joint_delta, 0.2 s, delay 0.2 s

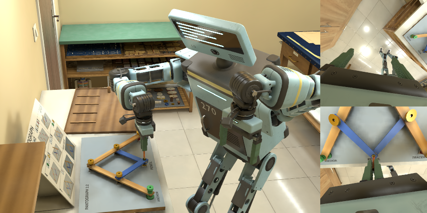R joints 106 28 -82 110 87 -96 99, 435 -87 118, 0 0 -100, -32 -95 0, 6. L joints 1 132 34 85 128 -99 18, 452 418 389, 0 0 -100, 0 -100 0, 110. Torso joints 445. Base. Camera 1245 1063 1067, -54 -70 -47, -79 61 1

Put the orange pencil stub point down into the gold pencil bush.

R477501486500473517497494 B500500500
